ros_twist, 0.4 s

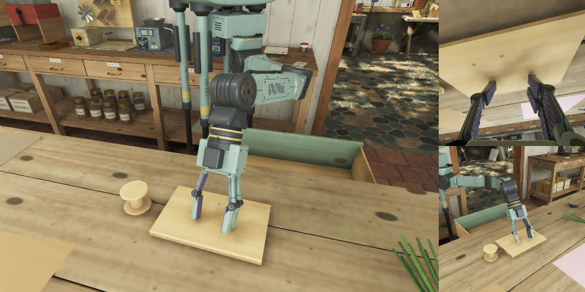R 811 -485 36, 34 -38 -86, 84 53 9, 61. Camera 1100 -638 414, -72 42 -55, 50 86 0

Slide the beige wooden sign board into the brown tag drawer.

twist: {linear: {x: 0.002, y: -0.004, z: 0.043}, angular: {x: 0.00, y: 0.00, z: 0.00}}
gripper: {position: 0.060}
